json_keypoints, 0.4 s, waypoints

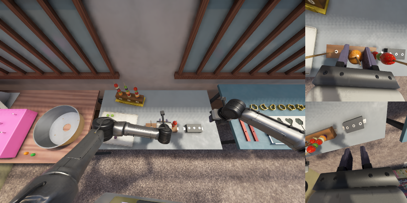R 436 -354 318, 0 0 -100, 0 -100 0, 24. L 415 -50 215, 63 1 -78, 1 -100 0, 37. Base. Head 6 64. Camera 221 6 940, 43 4 -90, 10 -99 0
{"right": {"points": [435.7, -354.5, 438.1, 435.7, -332.4, 318.1, 435.7, -376.6, 318.1]}, "left": {"points": [339.6, -51.5, 308.8, 415.1, -78.8, 215.3, 414.4, -22.0, 215.3]}, "base": [0.0, 0.0, 0.000], "head": [0.101, 1.122]}

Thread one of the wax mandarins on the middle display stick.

{"right": {"points": [435.7, -354.6, 437.9, 436.0, -332.4, 318.0, 436.0, -376.6, 317.9]}, "left": {"points": [339.2, -51.1, 238.5, 414.7, -76.3, 145.1, 414.1, -24.3, 145.0]}, "base": [0.0, -0.1, 0.000], "head": [0.102, 1.122]}
